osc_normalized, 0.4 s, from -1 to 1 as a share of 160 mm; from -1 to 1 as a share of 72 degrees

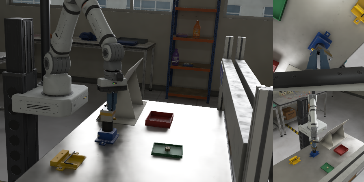R 440 -322 948, 0 -1 -100, -79 -62 0, 7. Base. Camera 761 -1538 1349, -17 95 -25, 98 19 5

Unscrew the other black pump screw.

[0.002, -0.008, 0.007, -0.002, -0.001, 0.007, 0.69, 0.000, 0.000, 0.000]
